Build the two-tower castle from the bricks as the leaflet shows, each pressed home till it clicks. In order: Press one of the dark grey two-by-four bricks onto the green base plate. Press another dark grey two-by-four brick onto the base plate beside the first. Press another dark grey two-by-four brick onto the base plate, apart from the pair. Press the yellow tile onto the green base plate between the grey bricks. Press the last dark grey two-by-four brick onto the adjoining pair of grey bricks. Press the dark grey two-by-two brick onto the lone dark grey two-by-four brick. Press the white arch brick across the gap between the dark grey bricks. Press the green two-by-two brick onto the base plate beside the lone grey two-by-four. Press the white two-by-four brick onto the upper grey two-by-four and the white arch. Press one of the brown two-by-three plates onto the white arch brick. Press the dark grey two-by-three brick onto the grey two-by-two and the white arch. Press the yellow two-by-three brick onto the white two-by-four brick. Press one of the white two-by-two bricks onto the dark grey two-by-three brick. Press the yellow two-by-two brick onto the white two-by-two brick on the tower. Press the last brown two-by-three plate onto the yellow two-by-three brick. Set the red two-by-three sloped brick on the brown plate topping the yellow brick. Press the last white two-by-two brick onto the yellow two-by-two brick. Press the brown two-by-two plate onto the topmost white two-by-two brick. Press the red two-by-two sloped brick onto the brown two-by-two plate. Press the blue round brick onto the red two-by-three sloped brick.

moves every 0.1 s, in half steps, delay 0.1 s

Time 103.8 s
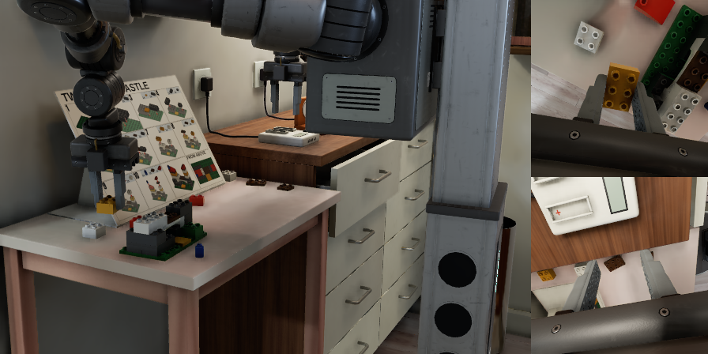C513 R512560698500600499588500453049e567477720 L431583562502599515597502475031e426483497

L567482459499518498500
L555490467499514498500
L538504478499510498500
L523512487499506498500
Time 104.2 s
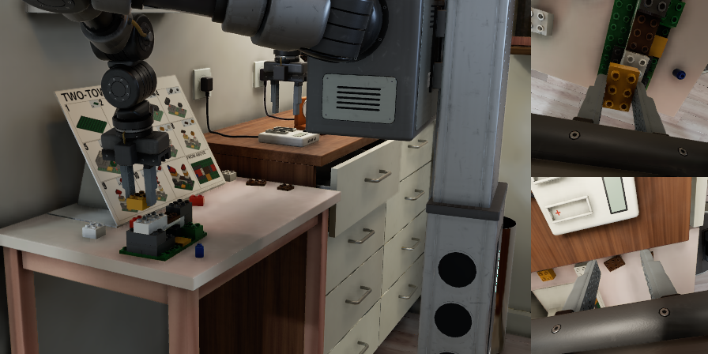C513 R512560698500600499588500453049e567477720 L446580554505599514593501462031e427482492

L510514493
L504512498
hold
L500502500
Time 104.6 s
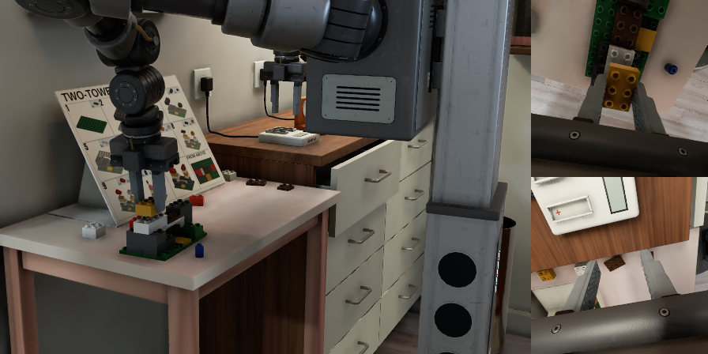C513 R512560698500600499588500453049e567477720 L447583553506599514592500462031e427484492

hold
hold
L494502501500502500500
L490504502500504500500
L493506503
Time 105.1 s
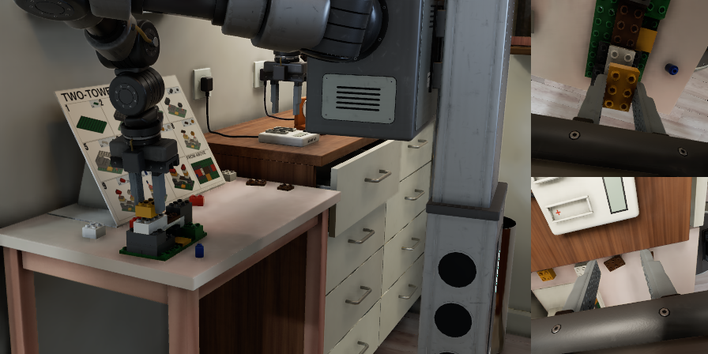C513 R512560698500600499588500453049e567477720 L446583553506599514592500461031e427484492

L498508501
L500508500
L500510500
L500514500
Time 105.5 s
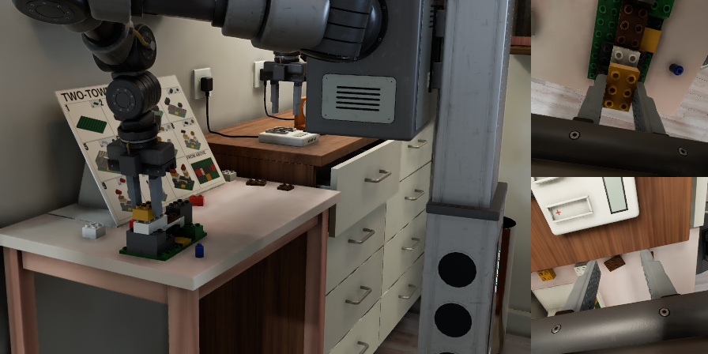C513 R512560698500600499588500453049e567477720 L445584553506599514592500460031e427486493

L500518500
L500524500
L500526500
hold
